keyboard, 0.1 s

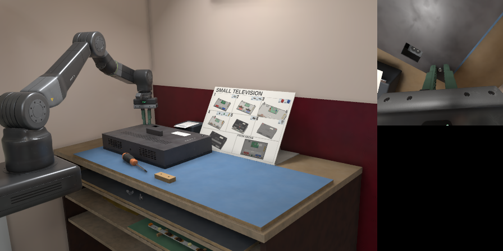R -224 385 1761, 0 100 0, -99 0 14, 15. Base. Camera 482, -1 23 97, 100 4 0

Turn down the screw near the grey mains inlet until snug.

> r5 z8
